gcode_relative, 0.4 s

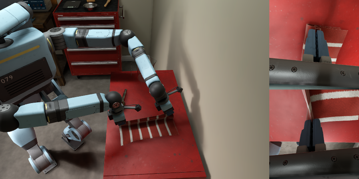R 650 211 59, 10 12 -99, 83 -56 2, 2. L 795 428 62, 37 27 -89, 80 -58 16, 2. Camera 1067 -149 826, -48 53 -70, 74 67 0

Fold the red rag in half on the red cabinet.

T1 G91 G1 X-27.3 Y18.6 Z-29.2 A0.0 B0.0 C0.0 S0.0
T2 G91 G1 X-27.6 Y18.2 Z-29.2 A0.0 B0.0 C0.0 S0.0
